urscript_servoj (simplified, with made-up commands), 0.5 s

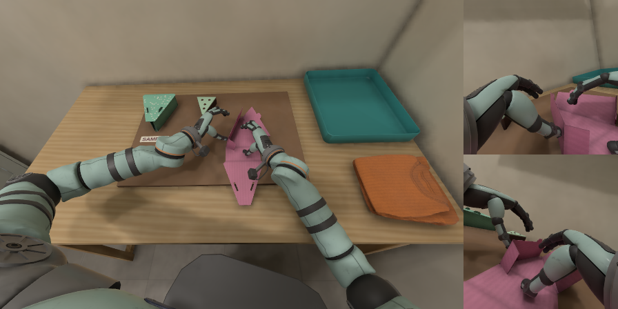R joints 31 4 -34 92 18 -32 41, 527 113 45, 32 65 -69, 78 23 58, 65, tips 12 1 102, 18 79 105, 3 79 105. L joints 28 59 -41 116 -9 -37 124, 543 182 75, 51 -56 -65, -84 -20 -50, 67, tips 12 1 105, 18 -79 105, 4 -79 106. Torso joints 214. Camera 149 24 525, 53 19 -82, 28 -96 -4
right: servoj([0.5365, 0.0624, -0.5917, 1.6100, 0.3055, -0.5668, 0.7104])
right: rq_move(49)
right: set_thumb([0.012, 0.001, 0.102])
right: set_index([0.018, 0.079, 0.105])
right: set_middle([0.003, 0.079, 0.105])
left: servoj([0.4888, 1.0308, -0.7215, 2.0213, -0.1517, -0.6442, 2.1556])
left: rq_move(43)
left: set_thumb([0.012, 0.001, 0.105])
left: set_index([0.018, -0.079, 0.105])
left: set_middle([0.004, -0.079, 0.106])
set_torso([0.214])

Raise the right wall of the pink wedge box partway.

right: servoj([0.5180, 0.0729, -0.5923, 1.6710, 0.3199, -0.6096, 0.7196])
right: rq_move(15)
right: set_thumb([0.006, -0.010, 0.099])
right: set_index([0.018, 0.078, 0.106])
left: servoj([0.3818, 1.1230, -0.6320, 2.0118, -0.2095, -0.5418, 2.2148])
left: rq_move(49)
left: set_thumb([0.014, -0.001, 0.104])
left: set_index([0.018, -0.078, 0.106])
